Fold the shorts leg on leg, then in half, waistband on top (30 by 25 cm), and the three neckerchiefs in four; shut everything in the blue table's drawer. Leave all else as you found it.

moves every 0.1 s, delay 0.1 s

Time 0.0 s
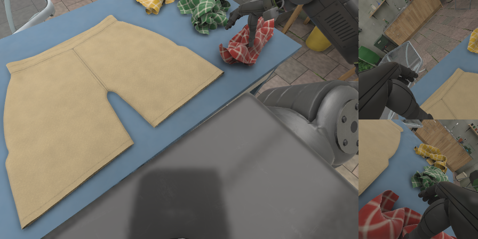C566 R547586360500600500441500581080t513490603i518589604m503590605r489590602l476588586e610567291 L436516346500600500559500419081t513510603i518411604m503410605r489410602l476412586e439488254 E464566

R500499499 L500499498
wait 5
E502499
E519494
E549486
E583476
E607469
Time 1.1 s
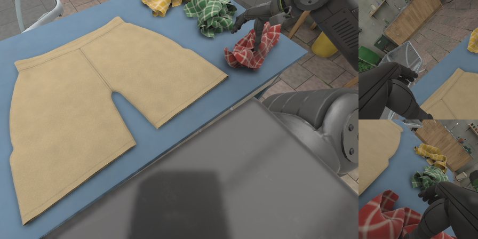C564 R561586354500600500450500587080t513490603i518589604m503590605r489590602l476588586e616567279 L449516352500600500550500413081t513510603i518411604m503410605r489410602l476412586e442489259 E470564

E613467
E599471
E568480
hold
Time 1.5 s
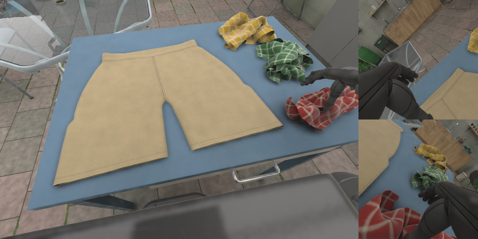C557 R603588319500600500488500599080t513490603i518589604m503590605r489590602l476588586e624569228 L499518361500600500512500401081t513510603i518411604m503410605r489410602l476412586e456491278 E493557

hold
hold
hold
hold
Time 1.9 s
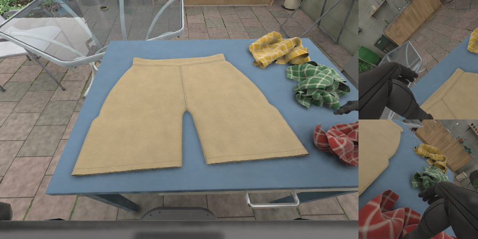C555 R613589304500600500501500600080t513490603i518589604m503590605r489590602l476588586e622570212 L515519359500600500499500400081t513510603i518411604m503410605r489410602l476412586e462491283 E500555

hold
E499500
E486496
E458488
E425479
E398471
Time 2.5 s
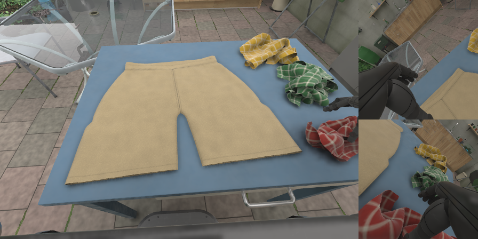C553 R602590318500600500487500599080t513490603i518589604m503590605r489590602l476588586e624571228 L498519360500600500513500401081t513510603i518411604m503410605r489410602l476412586e456492277 E492553

E389469
E401472
E431480
hold
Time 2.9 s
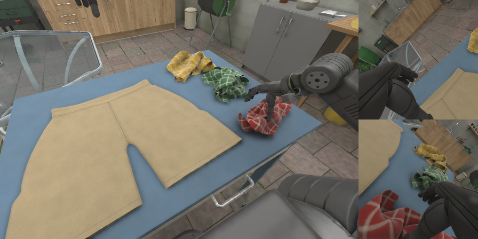C546 R557592351500600500448500585080t513490603i518589604m503590605r489590602l476588586e615573277 L446522346500600500552500415081t513510603i518411604m503410605r489410602l476412586e441494254 E468546

hold
hold
hold
hold
hold
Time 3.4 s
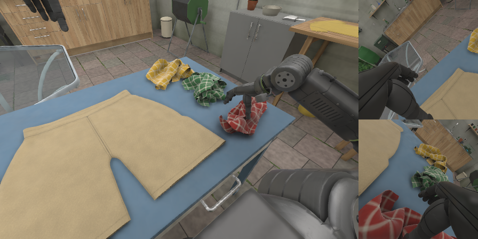C545 R551592354500600500443500582080t513490603i518589604m503590605r489590602l476588586e612573283 L439522343500600500557500418081t513510603i518411604m503410605r489410602l476412586e440495250 E465545

hold
R500497498 L500498498
R500492498e500493500 L500493498e500494501
R500485499e500486500 L500486498e500487501
R499478499e500478500 L499478498e500479501
R499472499e500474501 L499472498e501476502
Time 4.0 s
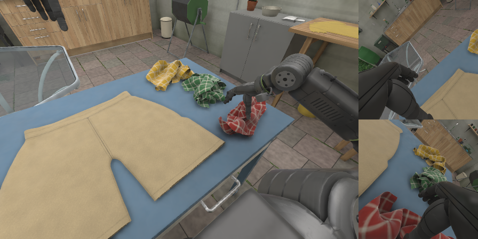C545 R551592354500600500443500582080t513490603i518589604m503590605r489590602l476588586e612573283 L439522343500600500557500418081t513510603i518411604m503410605r489410602l476412586e440495250 E465545

R499467499e500472502 L499467499e502475503
R500466499e500472502 L500467499e502474503
R500468499e500471501 L500469499e502473502
R500471499e500471500 L500471498e501472501
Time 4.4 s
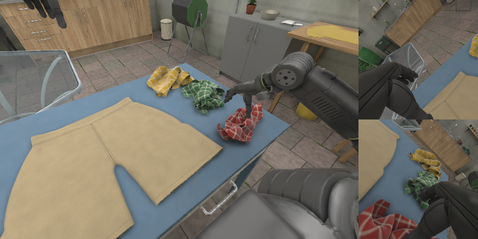C545 R551590354500600500443500582080t513490603i518589604m503590605r489590602l476588586e612573284 L439520343500600500557500418081t513510603i518411604m503410605r489410602l476412586e440495251 E465545

R500472498e500472500 L500472498e501472501
R500470498e500472500 L500470498e501473501
R500470498e500472500 L499470498e501473501
R499471499e500472501 L499471498e500473501
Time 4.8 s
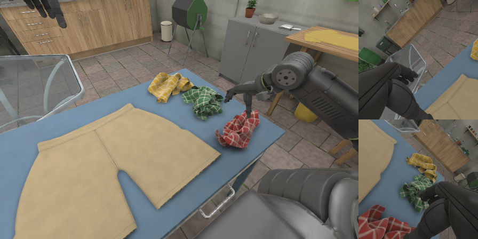C545 R551590354500600500443500582080t513490603i518589604m503590605r489590602l476588586e612573284 L439520343500600500557500418081t513510603i518411604m503410605r489410602l476412586e440495251 E465545

R499472499e500472500 L499473498e500473501
R499472499e500472500 L500473498e500473501
R500471499e500472500 L500472498e501473501
R500472499e500472500 L500472498e501473501
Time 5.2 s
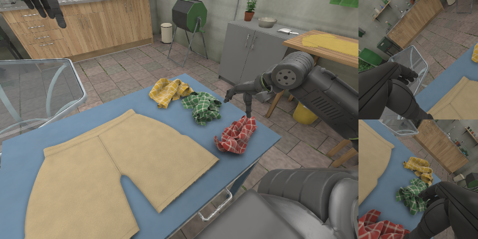C545 R551591354500600500443500582080t513490603i518589604m503590605r489590602l476588586e612573284 L439521343500600500557500418081t513510603i518411604m503410605r489410602l476412586e440495250 E465545

R500472498e500472500 L500472498e501473501
R500475498e500473498 L500475498e500473501
R500480498e501476498 L500480498e499475500
Re500484498 L499488498e499484500
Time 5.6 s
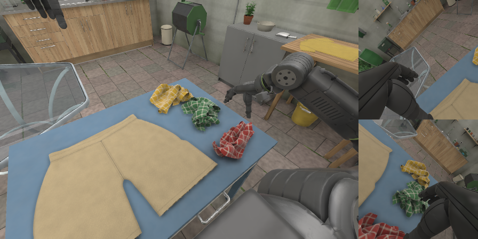C545 R551591354500600500443500582080t513490603i518589604m503590605r489590602l476588586e612573283 L439521343500600500557500418081t513510603i518411604m503410605r489410602l476412586e440495250 E465545

hold
hold
hold
R500498499 E504503
E523515
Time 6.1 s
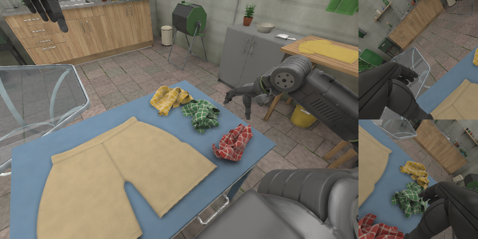C545 R551592354500600500443500582080t513490603i518589604m503590605r489590602l476588586e612573283 L439522343500600500557500418081t513510603i518411604m503410605r489410602l476412586e440495250 E465545

E552534
E577550
E584555
E568545
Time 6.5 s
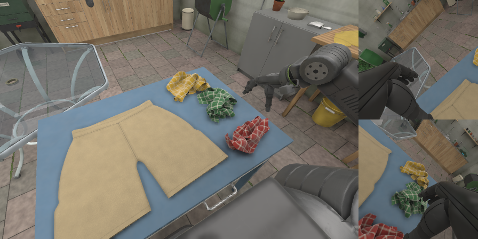C553 R576590342500600500462500592080t513490603i518589604m503590605r489590602l476588586e620571260 L464519355500600500538500408081t513510603i518411604m503410605r489410602l476412586e445492264 E477553

hold
hold
hold
hold
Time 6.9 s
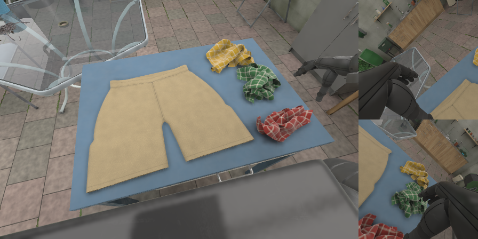C560 R595587328500600500479500598080t513490603i518589604m503590605r489590602l476588586e624569239 L488517361500600500520500402081t513510603i518411604m503410605r489410602l476412586e452490275 E488560

hold
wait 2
B500498500
B501492500
B501483500
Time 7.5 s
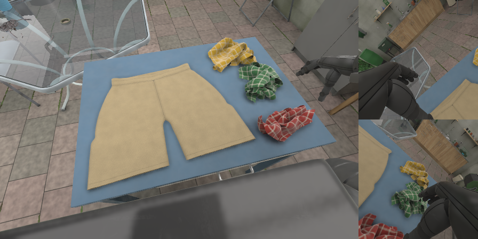C560 R595587328500600500480500598080t513490603i518589604m503590605r489590602l476588586e625568239 L488517361500600500520500402081t513510603i518411604m503410605r489410602l476412586e453490276 E488560

B502474500
B503466500
B504458501
B504452501
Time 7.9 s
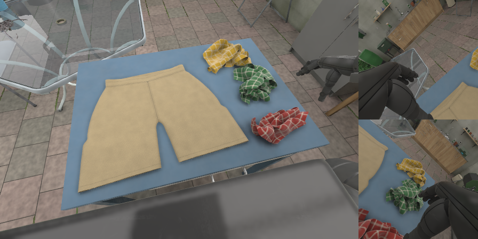C560 R596587328500600500480500598080t513490603i518589604m503590605r489590602l476588586e627569240 L488517361500600500520500402081t513510603i518411604m503410605r489410602l476412586e456490277 E488560

B504447501
B504443500
B505441500
B505440500
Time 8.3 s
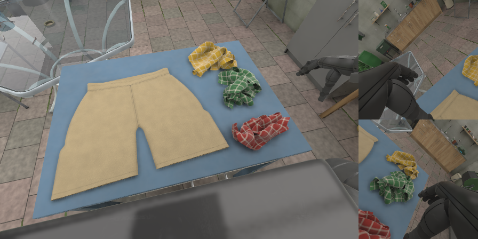C560 R596587328500600500480500598080t513490603i518589604m503590605r489590602l476588586e627569240 L488517361500600500520500402081t513510603i518411604m503410605r489410602l476412586e456490276 E488560

B505440501
B505442501
B504446500
B504451500
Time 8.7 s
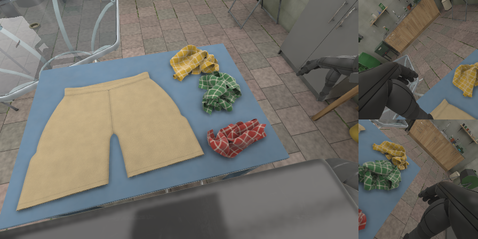C561 R595587327500600500480500598080t513490603i518589604m503590605r489590602l476588586e626568239 L488517361500600500520500402081t513510603i518411604m503410605r489410602l476412586e454490276 E488560

B503456500
B503463501
B502471500
B502479500
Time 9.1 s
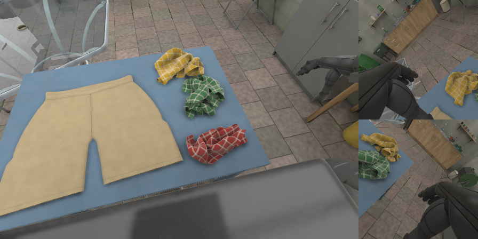C561 R595587327500600500480500598080t513490603i518589604m503590605r489590602l476588586e624568239 L488517361500600500520500402081t513510603i518411604m503410605r489410602l476412586e452490275 E488560

B501488500
hold
hold
hold
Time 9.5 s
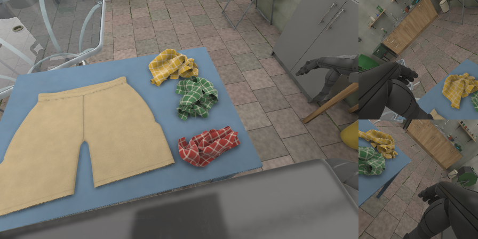C561 R594587327500600500480500598080t513490603i518589604m503590605r489590602l476588586e623568239 L487517361500600500520500402081t513510603i518411604m503410605r489410602l476412586e451490275 E488560

hold
hold
hold
hold
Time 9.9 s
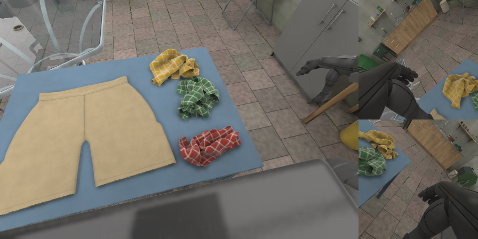C560 R595587328500600500480500598080t513490603i518589604m503590605r489590602l476588586e624568239 L488517361500600500520500402081t513510603i518411604m503410605r489410602l476412586e452490275 E488560

hold
L498500498
R499504499e500505500 L499504498e502506501
R500512499e500513500 L500512499e502514501
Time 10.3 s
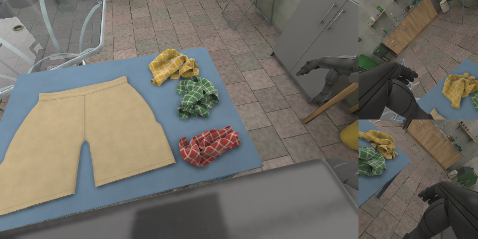C560 R595587327500600500480500598080t513490603i518589604m503590605r489590602l476588586e624569239 L488517361500600500520500402081t513510603i518411604m503410605r489410602l476412586e452490275 E488560

R500521499e500521500 L500521499e501522501
R499525499e500525500 L499525499e501526501
R499523499e500525501 L499524498e501527501
R499516499e500518501 L498516498e502520501
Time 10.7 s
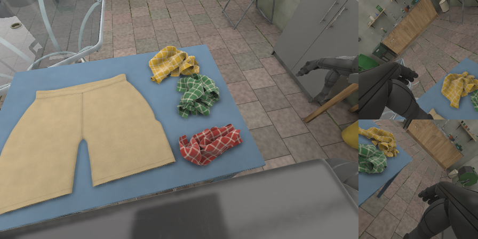C560 R595588328500600500480500598080t513490603i518589604m503590605r489590602l476588586e624570239 L488518361500600500520500402081t513510603i518411604m503410605r489410602l476412586e452491275 E488560

hold
hold
hold
L499500498
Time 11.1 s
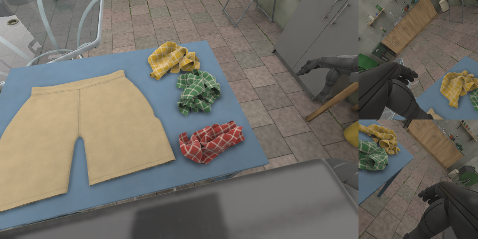C560 R595587328500600500480500598080t513490603i518589604m503590605r489590602l476588586e624568239 L488517361500600500520500402081t513510603i518411604m503410605r489410602l476412586e452490275 E488560

L500501498500501500500
L502504499499503501500
L507509501498507501500e499508509
L513515503497513502500e497513515
L518521504497518503500e494519521
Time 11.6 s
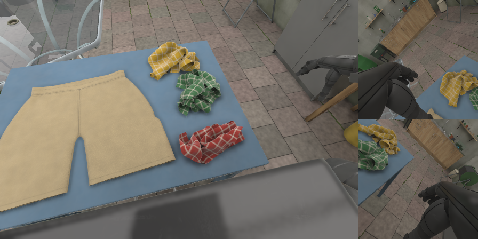C560 R595587328500600500480500598080t513490603i518589604m503590605r489590602l476588586e624568239 L490519362499600498516499401081t513510603i518411604m503410605r489410602l476412586e452492278 E488560

R499499499 L522526505497524503500e492525526
L524529507497528502500e490532530
L524529509498531501500e489538533
L521528512500532499500e488544534
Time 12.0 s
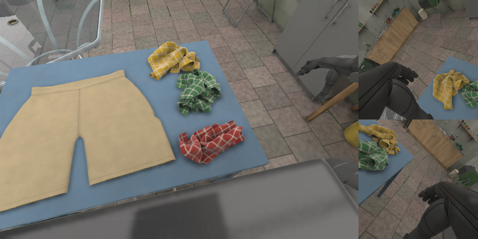C560 R595587328500600500480500598080t513490603i518589604m503590605r489590602l476588586e624568239 L497527364494600495488495401081t513510603i518411604m503410605r489410602l476412586e449501287 E488560

L514526516503531497500e485551534
L504526521505529494500e483558532
L491526527507525493500e482563528
L475530533508520491500e481568525
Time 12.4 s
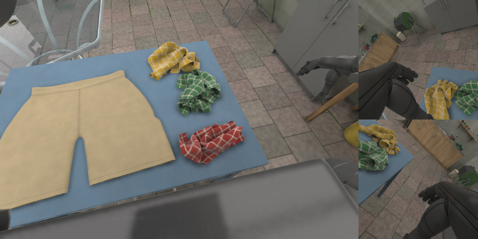C560 R595587327500600500480500598080t513490603i518589604m503590605r489590602l476588586e624569239 L502537370496600500454498411081t513510603i518411604m503410605r489410602l476412586e444519297 E488560

L459537538509515492500e481572520
L442548541508509492500e482575515
Re500501501 L428561540507503494500e482575508
L417574535504498496500e483574502
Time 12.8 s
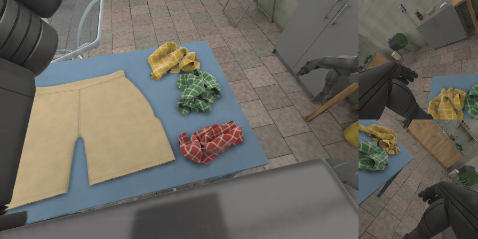C561 R595587327500600500480500598080t513490603i518589604m503590605r489590602l476588586e624569238 L489549383506599509440511421081t513510603i518411604m503410605r489410602l476412586e437543303 E488560

L410585527502495499500e484572495
L409594516499493502500e486567490
L411598504496492504500e487561487
L418597493494492505500e489554485
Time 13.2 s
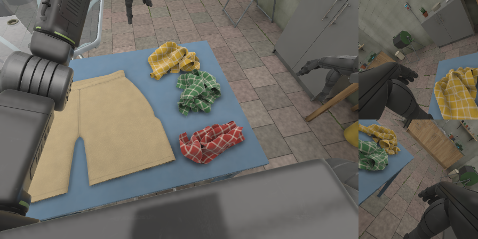C561 R595587327500600500480500598080t513490603i518589604m503590605r489590602l476588586e624569238 L461578392508599511444513418081t513510603i518411604m503410605r489410602l476412586e432566300 E488560

L428589486493493505500e492546483
L440577481493494505500e493537485
L454561481494496504500e495528487
L468543484495497503500e497518491
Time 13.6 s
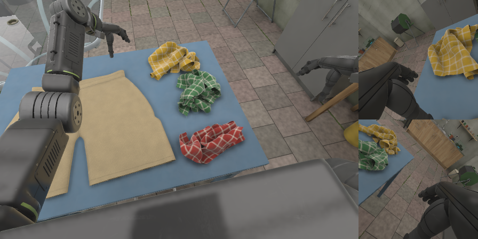C561 R595587327500600500480500598080t513490603i518589604m503590605r489590602l476588586e624569238 L437607388502600503450504413081t513510603i518411604m503410605r489410602l476412586e429580295 E488560

L482524490
hold
hold
hold
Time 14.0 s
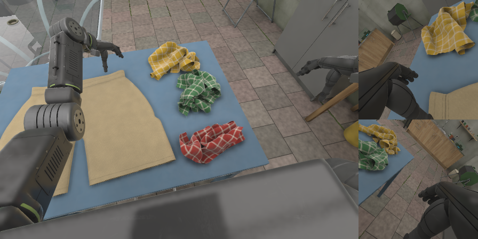C561 R595587327500600500480500598080t513490603i518589604m503590605r489590602l476588586e624569238 L431616385500600500452500412081t513510603i518411604m503410605r489410602l476412586e428583294 E488560

hold
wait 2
L499498498
L499498497
hold
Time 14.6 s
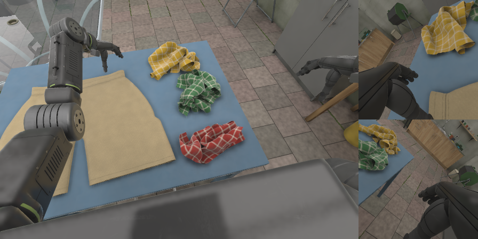C561 R595587327500600500480500598080t513490603i518589604m503590605r489590602l476588586e624569238 L431615385500600500452500412081t513510603i518411604m503410605r489410602l476412586e428583294 E488560

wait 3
R498500499
R496503498500499501500
R492508498499498502500e498508503
R488513499498497504500e497513504
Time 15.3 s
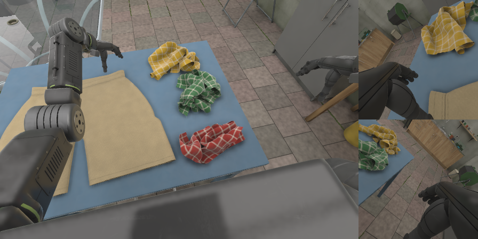C561 R595588327499600500479500598080t513490603i518589604m503590605r489590602l476588586e624569238 L430615385500600500452500412081t513510603i518411604m503410605r489410602l476412586e428583293 E488560

R482518500498495505500e496517506
R475523500498494507500e494521508
R467526500498492508500e492527509
R457528500498489510500e489531514
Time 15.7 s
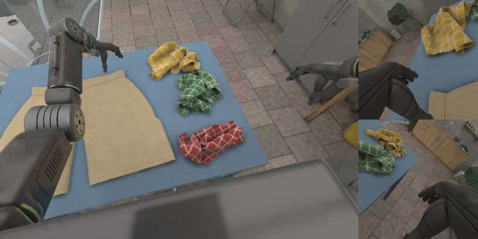C561 R589595327493600497474501597080t513490603i518589604m503590605r489590602l476588586e622576241 L430615385500600500452500412081t513510603i518411604m503410605r489410602l476412586e428583293 E488560

R448529501498486511500e486534519
R438528501498484511500e483535525
R428525501499481512500e480536530
R418520499500478512500e477535536
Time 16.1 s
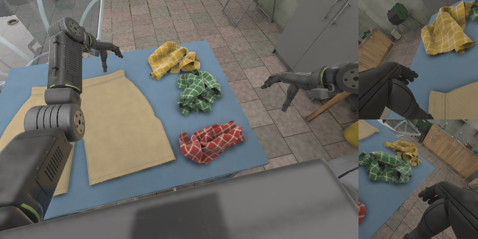C561 R571604328483598492459500591080t513490603i518589604m503590605r489590602l476588586e617587248 L430615385500600500452500412081t513510603i518411604m503410605r489410602l476412586e428583293 E488560

R410514496501474511500e474534541
R405508491502472510500e471531547
R403502486504469509500
R403498480506467508500
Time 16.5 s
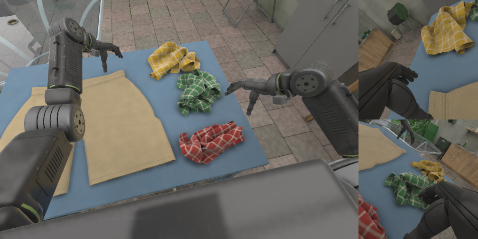C561 R546609327475596487438495578080t513490603i518589604m503590605r489590602l476588586e611596258 L431615385500600500452500412081t513510603i518411604m503410605r489410602l476412586e428583293 E488560

R406494473507466506500e466513555
R412492467508466503500e465505556
R421492462509466501500e467497556
R431493458510466499500e467492553
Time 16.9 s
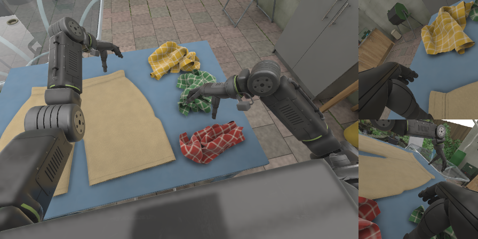C561 R511608319475596484412485545080t513490603i518589604m503590605r489590602l476588586e597601281 L431615385500600500452500412081t513510603i518411604m503410605r489410602l476412586e429583293 E488560

R443496457511468497500e469487550
R455500458511470495500e471483546
R466504461511473494500e474480541
R475506465510475493500e477479536
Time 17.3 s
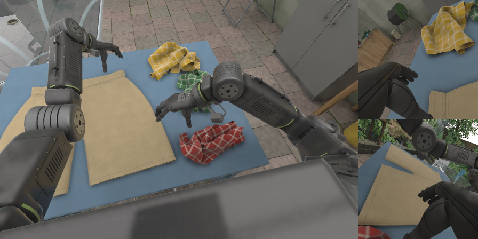C561 R493607305485598488401486509080t513490603i518589604m503590605r489590602l476588586e588596296 L431615385500600500452500412081t513510603i518411604m503410605r489410602l476412586e429583293 E488560

R483507469509479493500e480479530
R490508475508482493500e483480525
R494508480506486494500e487482520
R497507486505489495500e490486515
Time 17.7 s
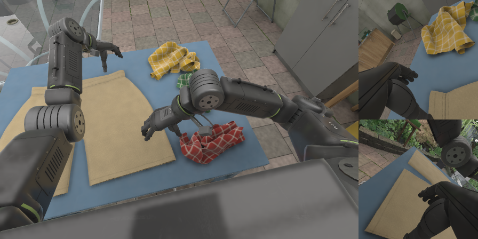C561 R488610296496600496401495484080t513490603i518589604m503590605r489590602l476588586e582589305 L431615385500600500452500412081t513510603i518411604m503410605r489410602l476412586e429583293 E488560

R499505491503493496500e493490510
R500502495
R500500497
hold
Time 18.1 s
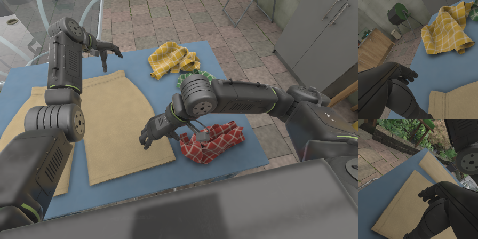C561 R487612293500600500403500476080t513490603i518589604m503590605r489590602l476588586e580587308 L431615385500600500452500412081t513510603i518411604m503410605r489410602l476412586e429583293 E488560

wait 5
R500499498
hold
hold
hold
R500503499t500504501i500496501m500496500r500496500l500497502 L500501499t500497501i500504501m500504500r500504500l500503502
R500506499501499500500t500509501i500491501m500491500r500491500l500493504e502496501 L500503498t500491501i500509501m500509500r500510500l500507504
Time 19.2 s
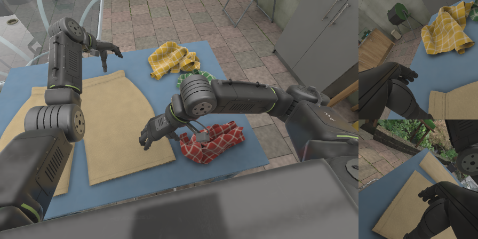C561 R487611293500600500403500476080t513490603i518589604m503589605r489590602l476588586e580587308 L431615385500600500452500412081t513510603i518411604m503411605r489410602l476412586e429583293 E488560

R500510498t500511501i500487501m500488500r500488500l500491504e503494502 L500506498t500488501i500513501m500512500r500512500l500509504e496500499
R500511498500498500500t500513500i500488500m500488500r500488500l501490504e503494502 L500508497t500488500i500512500m500512500r500512500l501510504e494501498
R500513498500498500500t500511500i500489500m500488500r500488500l501491502e502499500 L499510497t500489500i500511500m500512500r500512500l501509502e494501498
R500514498500498500500t500506500i500498500m500498500r500494500l500495501 L499511497t500496500i500502500m500502500r500506500e495501498
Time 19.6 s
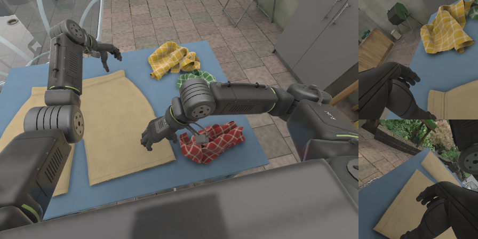C561 R487615293500600500403500474058t513504605i518574606m503575605r490575602l477577591e581586308 L431617384500600500452500412058t513497605i518426606m503425605r490425602l477423591e427584292 E488560

R499516498500498500500t501521498i500490499m500494499r500496500l500496500 L499512497t501480498i500510499m500506499r500504500l500504500e496501498
R500516498500498500500t500501500i500500499m500499500 L499512497t500499500i500500499m500501500e496501498
R500516498500498500500t501514498i500491499m500493499 L499512497t501485498i500509499m500507499e497501498
R500516498500498500500t499493500i500502500m500499500 L499511497t499506500i500498500m500501500e497501498
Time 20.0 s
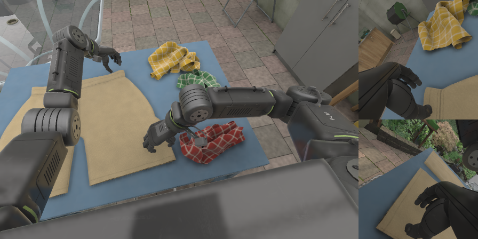C561 R487620292500600500404500472040t513515604i518567605m503570605r490570602l477571591e581588307 L430622384500600500452500412042t513486604i518433605m503430605r490430602l477429591e426585291 E488560

R499515498500498500500 L499510497e497500498
R499514498500498500500 L499510497e497500499
R499512498t500496500 L499509497
R500510498 L500507497
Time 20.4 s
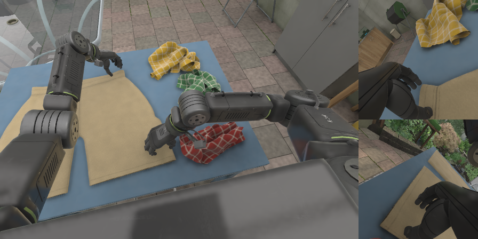C561 R487625292500600500405500470045t512511604i518568605m503569605r490569602l477571591e581589306 L430626383500600500452500412045t512489604i518432605m503431605r490431602l477429591e425586291 E488560

R500506498501499500500 L500504498
hold
hold
hold
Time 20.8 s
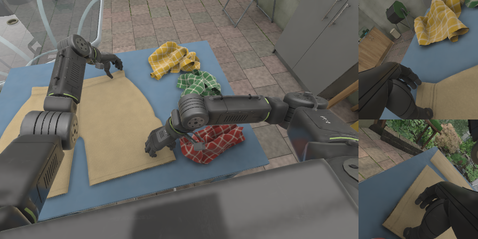C561 R487627292500600500405500469046t512510604i518568605m503569605r490569602l477571591e581590305 L430627383500600500452500412046t512490604i518432605m503431605r490431602l477429591e425586290 E488560

R500501500 L501501498
R500504500 L501503498
R500506499 L501506498
R500508499 L500507499
R500508499 L500508499
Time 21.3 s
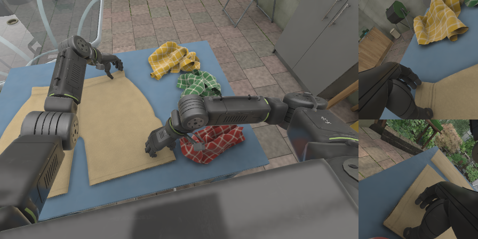C561 R487629292500600500405500469046t512510604i518568605m503569605r490569602l477571591e581591305 L430629383500600500452500412046t512490604i518432605m503431605r490431602l477429591e425586290 E488560

R500508499 L500507499
R500507499 L501507498
R500506499 L501505498
R500504499
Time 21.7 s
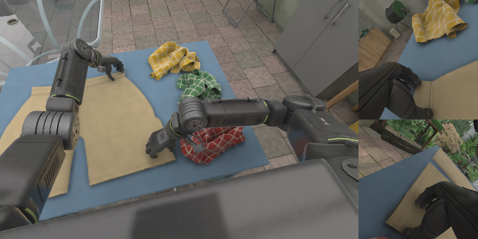C561 R487631292500600500405500469046t512510604i518568605m503569605r490569602l477571591e582592304 L430631383500600500452500412046t512490604i518432605m503431605r490431602l477429591e425587290 E488560

L500501499
hold
hold
hold
